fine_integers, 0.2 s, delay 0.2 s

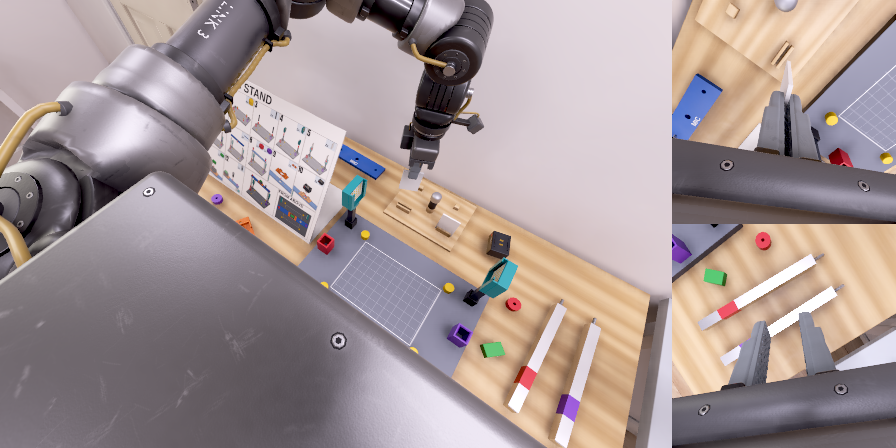R 439 -355 183, 18 44 -88, 92 -38 0, 28. L 556 152 144, 1 0 -100, -92 -40 -1, 3. Base. Camera 105 40 633, 41 30 -86, 59 -81 0
43853,-35467,18299,-23320,-15547,-5964,2777,55644,15153,14408,-26291,17156,-151,274,0,0,0

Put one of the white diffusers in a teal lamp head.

43828,-35458,18321,-23326,-15550,-5967,2777,50095,18275,22793,-30426,7887,-4,2,-1,0,0
